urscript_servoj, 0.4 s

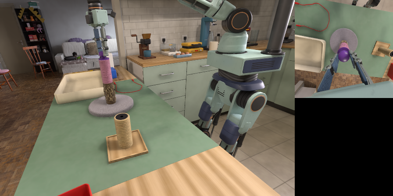R joints 20 57 31 41 -25 86 -34, 687 -113 315, 0 1 -100, -55 84 0, 40. Torso joints 443. Base. Camera 627 731 409, -17 -90 -41, -98 21 -5
servoj([0.3564, 1.0018, 0.5392, 0.7123, -0.4416, 1.5024, -0.5949])
rq_move(181)
set_torso([0.443])
set_base([0.000, 0.000, 0.0000])

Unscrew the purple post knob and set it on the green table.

servoj([0.4034, 1.0181, 0.6937, 0.7252, -0.5783, 1.5214, -1.4537])
rq_move(203)
set_base([0.000, 0.000, 0.0001])
